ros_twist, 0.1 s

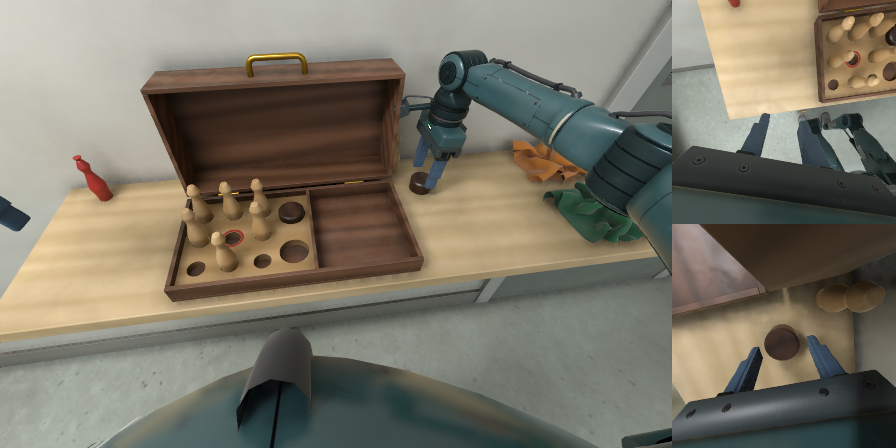R 607 -274 895, -1 10 -100, 100 2 -1, 64. L 402 339 1061, 16 -7 -98, -35 -94 1, 40. Base. Head -8 48. Camera 107 -11 1315, 66 -9 -74, -14 -99 0

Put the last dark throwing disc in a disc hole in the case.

right_twist: {linear: {x: -0.002, y: 0.008, z: -0.048}, angular: {x: 0.00, y: 0.00, z: 0.00}}
right_gripper: {position: 0.064}
left_twist: {linear: {x: 0.000, y: 0.000, z: 0.000}, angular: {x: 0.00, y: 0.00, z: 0.00}}
left_gripper: {position: 0.040}
cmd_vel: {linear: {x: 0.000, y: 0.000}, angular: {z: 0.00}}
head: {pan: 0.00, tilt: 0.00}
